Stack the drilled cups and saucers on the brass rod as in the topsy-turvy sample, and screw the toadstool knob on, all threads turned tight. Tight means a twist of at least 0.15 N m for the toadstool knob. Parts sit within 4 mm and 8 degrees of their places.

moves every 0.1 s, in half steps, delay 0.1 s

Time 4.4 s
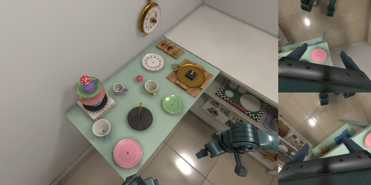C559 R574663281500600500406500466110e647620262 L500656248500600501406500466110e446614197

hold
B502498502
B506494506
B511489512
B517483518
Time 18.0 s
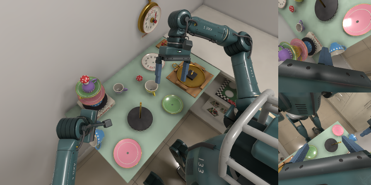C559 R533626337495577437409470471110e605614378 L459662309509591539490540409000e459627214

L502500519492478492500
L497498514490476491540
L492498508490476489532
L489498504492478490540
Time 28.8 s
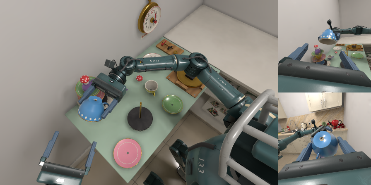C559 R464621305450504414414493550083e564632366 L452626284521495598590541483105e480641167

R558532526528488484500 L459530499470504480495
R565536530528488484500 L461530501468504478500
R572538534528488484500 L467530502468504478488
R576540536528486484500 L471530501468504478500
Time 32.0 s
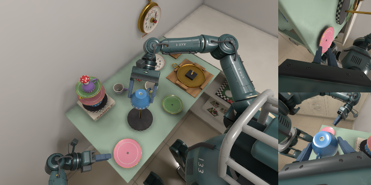C559 R504644327480563425403499525083e590615375 L470693280582554519553416512018e460654204

R502518499499500498500
R502538499497500495500
R502550499497500495500
R502552499499500496500
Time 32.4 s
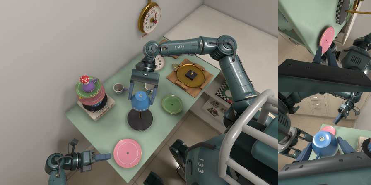C559 R504649327482563424403502525083e590617375 L470693280582554519553416512018e460654204

R502548500
R502542500
R500526500
hold
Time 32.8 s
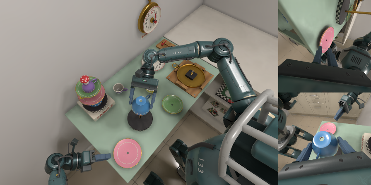C559 R505659327483563424403503525083e589622377 L470692280582554519553416512018e460654204

hold
hold
R502500500
R504504501
R501508502
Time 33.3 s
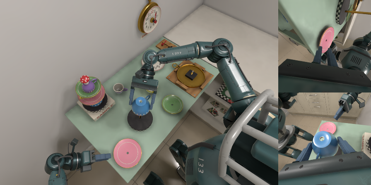C559 R505660327483563424403503525083e589622377 L470693280582554519553416512018e460654204

R500508502e500498500
R498508500e498498500
R498508500e498500500
R500512500
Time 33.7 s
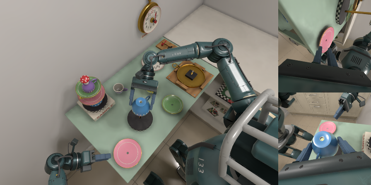C559 R505662327483563424403503525083e589622377 L470692280582554519553416512018e460653204

R500510500
R502508500 L500500500
hold
hold
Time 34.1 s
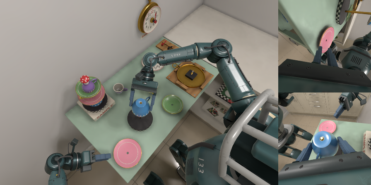C559 R505664327483563424403503525083e589623377 L470693280582554519553416512018e460653204

hold
R498522500
R498546500
R500564498
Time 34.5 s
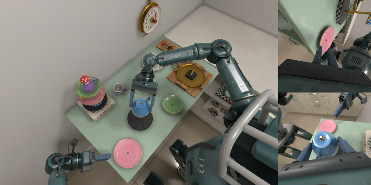C559 R505667327483563424403503525083e589624378 L470693280582554519553416512018e460653204

R500568500
R500570500e493528503
R500570500e489530502
R500564500e491532502
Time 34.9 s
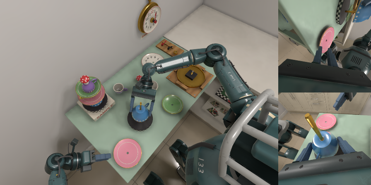C559 R505681327483563424403503525083e588631379 L470693280582554519553416512018e460653204

R502556500e496524501
R502534500
hold
hold
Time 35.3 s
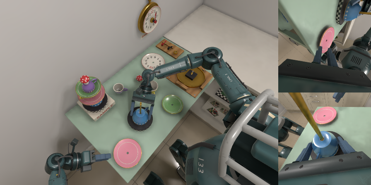C559 R505691327482563424403503525083e587636379 L470693280582554519553416512018e460654204

hold
R500500500
R500504500
R500506500
R500508500
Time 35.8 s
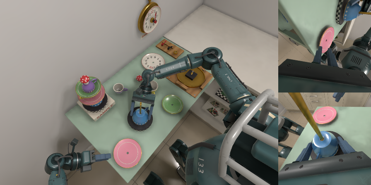C559 R505692327483563424403503525083e586636379 L470693280582554519553416512018e460653204

R500508500
R500510500
R500508500
R500500500
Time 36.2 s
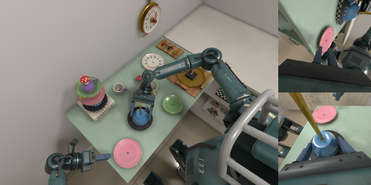C559 R505693327482563424403502525083e586637379 L470692280582554519553416512018e460653204

hold
hold
hold
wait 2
R500500500500500500518
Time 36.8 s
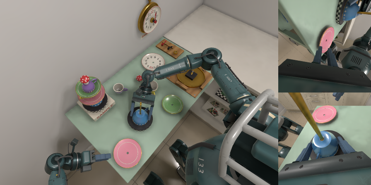C559 R505693327482563424403503525083e586637379 L470693280582554519553416512018e460653204

hold
hold
hold
hold
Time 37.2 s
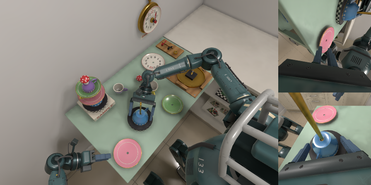C559 R505693327482563424403503525101e586637379 L470693280582554519553416512018e460653204

hold
R504486517 L504512501
R508470537 L510524502
R515460549 L513530505
R524460553 L511528505
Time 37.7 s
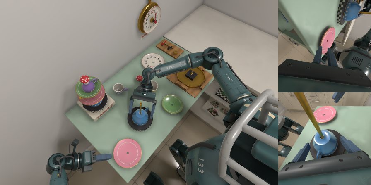C559 R506690330482563424403503525101e588636379 L470695280582554519553416512018e460654204

R539462559 L514526503
R555464564e557484511 L516522504
R560464566e559484510 L516512504
R561464564e556486507 L516508504
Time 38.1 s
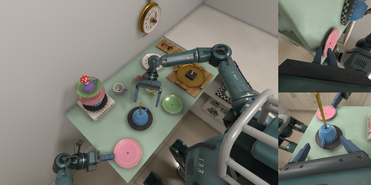C559 R513682343482563424403503525101e598633382 L473700281582554519553416512018e460656204

R560466566e554490505 L521508505
R561466564e549494503 L523508506
R553470556e539492501
R541476545
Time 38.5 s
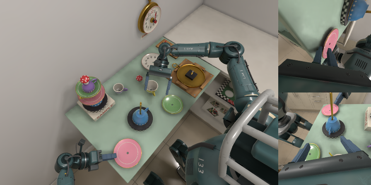C559 R526674357482563424403503525101e610631383 L475700282582555519553416512018e460656204

R523488526
R508496510
hold
L510506502500500498483
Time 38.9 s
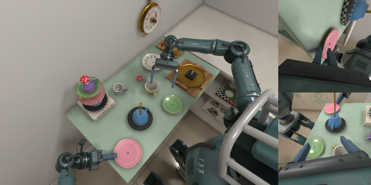C559 R532671363482563424403503525101e614630383 L476700282582555519553416512018e460656204

hold
hold
hold
hold
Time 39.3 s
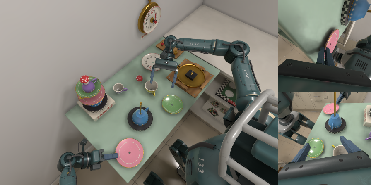C559 R532671363482563424403503525101e614630383 L477701282582554519553416512005e461657204

hold
hold
R496508507504498499500 L497480497502500492500
R489518520511496498500 L493456496505500481500
R477526538517492498500 L488438497506500473500
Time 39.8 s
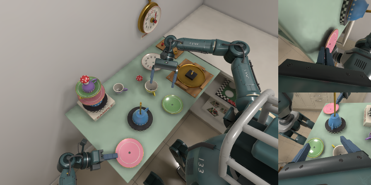C559 R532671363483564425403503524101e613630383 L477699282584551519550414512004e461657203

R469530554521492497500 L490424500507498471500
R463534559523492497500 L505408505507488477500
R466538556521492499500 L519398515505476489500
R473536543518492500500 L530396530501474494500
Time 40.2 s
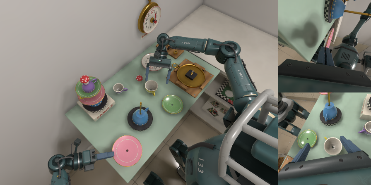C559 R526677374488574434402501519101e602630382 L476684282591534525533406509004e461655202

R483534529515494499500 L535398543501474494500
R490520514 L538404554501476496500e500472492
L539410563501476496500e494470509
Re500492498 L540418573501476496500
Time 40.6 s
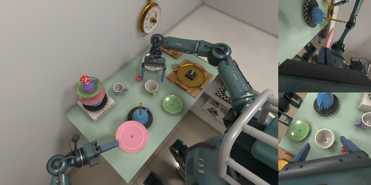C559 R521684380491580441401500515101e594632381 L483662291585532543528405514004e462650197

L538428581503474497500
L534448582503474497500
L529472579503474497500
L521496567503478497500
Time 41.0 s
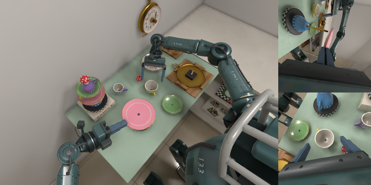C559 R521684380491580441401500515101e594631380 L491647307576529558524404517004e460644202

L513512550503482497500
L506514528500490498500
hold
hold
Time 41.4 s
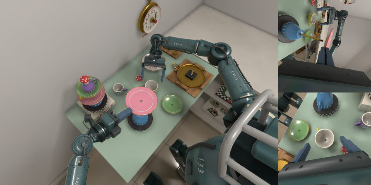C559 R521684380491580441401500515101e594631380 L494648318568527568519404519004e459645207

hold
L498502501
L497508503
L499510504
L500510502
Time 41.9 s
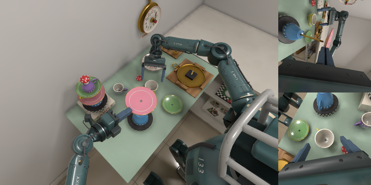C559 R521684380491580441401500515101e594631380 L494648319568528568520404519004e458645207

L500510500
L498510500
L498510500
L498508500
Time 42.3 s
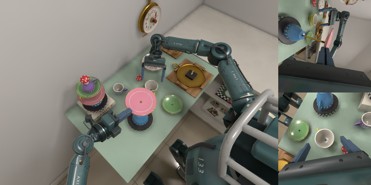C559 R521684380491580441401500515101e594631380 L494651319568528568520404519004e458646207

L498508500
L498510500502498499500
L500508502
hold
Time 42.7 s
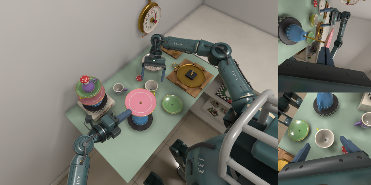C559 R521684380491580441401500515101e594631380 L493653319568527568519404519004e459647207

hold
L498500500
hold
L498512500
L500534500
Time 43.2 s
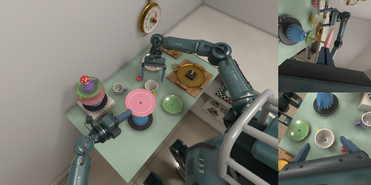C559 R521684380491580441401500515101e594631380 L493653319568527568519404518004e459647207

L500552502
L498562501
L498566501
L498568501
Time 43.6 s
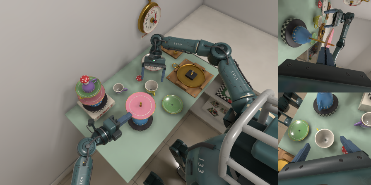C559 R521684380491580441401500515101e594631380 L493663319568527568519404518004e459651206

L500566502
L500560500
L500542500
L500520500
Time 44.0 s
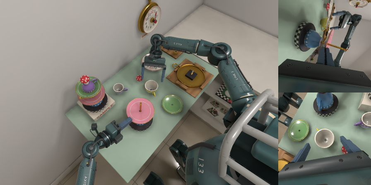C559 R521684380491580441401500515101e594631380 L493677319568527568519404519004e460657206

hold
hold
hold
L500500500
L500504500
